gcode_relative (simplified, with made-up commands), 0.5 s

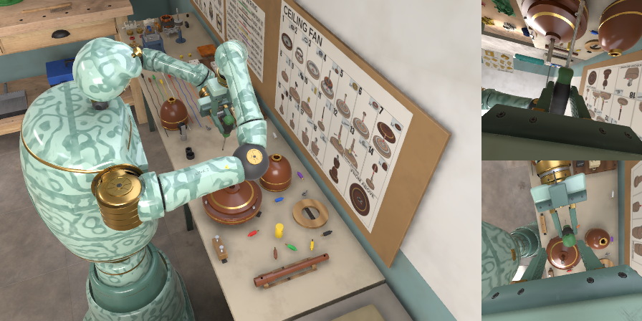R 420 66 342, -4 24 -97, 99 11 -1, 60. L 434 95 240, 11 -91 -39, 99 11 2, 31. Base. Camera 104 -901 1103, 25 67 -70, 93 -36 -1

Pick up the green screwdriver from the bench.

T1 G91 G1 X-0.3 Y0.2 Z0.3 A0.0 B-0.1 C0.2 S59.7
T2 G91 G1 X-12.9 Y-6.0 Z10.6 A-4.3 B0.1 C-0.1 S0.0
